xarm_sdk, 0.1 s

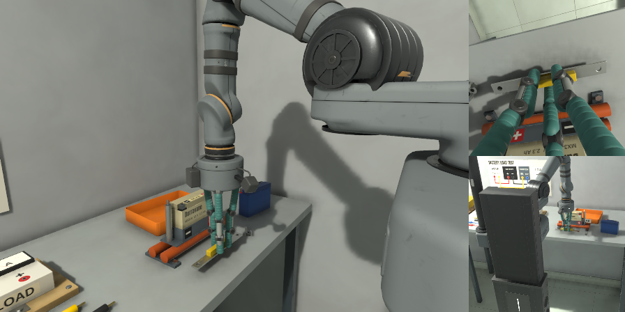R 487 -107 839, -1 0 -100, -50 87 1, 19. Base. Camera 149 357 1167, 54 -82 -21, -84 -55 1
arm.set_servo_cartesian([487.2, -107.0, 839.5, 179.5, -0.5, -150.3])
arm.set_gripper_position(129)
base.move(0.0, 0.0, 0.0)

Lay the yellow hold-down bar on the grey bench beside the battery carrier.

arm.set_servo_cartesian([486.7, -107.9, 823.5, 179.7, -0.3, -150.3])
arm.set_gripper_position(3)
base.move(0.0, -0.1, 0.0)
